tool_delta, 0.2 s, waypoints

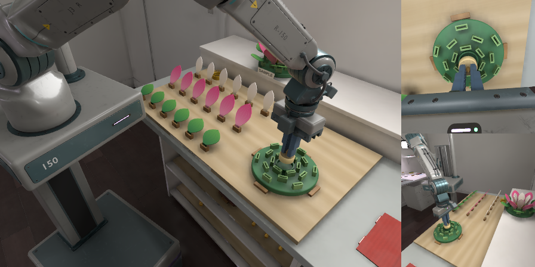R 211 457 488, -1 100 -1, 56 0 -83, 8. Base. Camera 549, -1 63 77, 100 2 0

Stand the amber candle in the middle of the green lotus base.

R500500511498505500498 B500500500
